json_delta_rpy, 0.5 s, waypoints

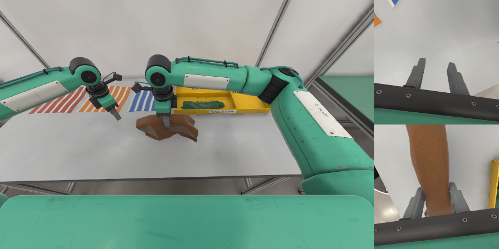R 469 83 958, 0 0 -100, 100 1 0, 43. L 517 330 932, 1 -1 -100, -69 -72 0, 39. Base. Head 0 52. Camera 131 2 1355, 61 0 -79, 0 -100 0

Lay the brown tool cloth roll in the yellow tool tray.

{"right": {"position": {"x": -0.3, "y": 0.2, "z": 2.2}, "rotation": {"roll": 0.1, "pitch": 0.0, "yaw": 0.0}, "grip": 0.30}, "left": {"position": {"x": -0.3, "y": 0.2, "z": 0.1}}, "base": {"forward": 13.4, "left": 1.0, "turn_left": 0.0}, "head": {"pan": 0.1, "tilt": 0.0}}
